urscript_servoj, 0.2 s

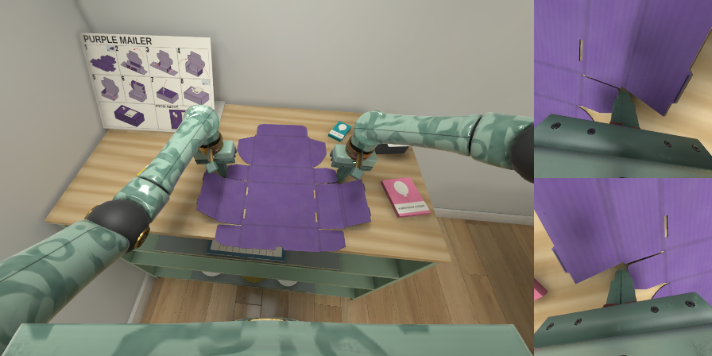R joints 81 31 -112 68 111 -63 56, 536 -224 814, 2 11 -99, 5 99 11, 0. L joints 47 4 -28 56 63 -111 53, 553 136 814, -1 -12 -99, 5 99 -12, 0. Torso joints 371. Base. Head 0 55. Camera 127 0 1397, 57 0 -82, 0 -100 0
servoj([1.4159, 0.5455, -1.9473, 1.1823, 1.9460, -1.1022, 0.9788]) # right
rq_move(255) # right
servoj([0.8141, 0.0698, -0.4800, 0.9840, 1.0975, -1.9349, 0.9322]) # left
rq_move(255) # left
set_torso([0.371])
set_base([0.000, 0.000, 0.0000])
set_head([0.0016, 0.9615])

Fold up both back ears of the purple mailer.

servoj([1.4095, 0.6022, -1.9195, 1.2328, 1.9717, -1.0144, 0.8977]) # right
rq_move(243) # right
servoj([0.7759, 0.0901, -0.4342, 1.0570, 1.1558, -1.9143, 0.9010]) # left
set_torso([0.373])
set_base([0.000, 0.000, 0.0001])
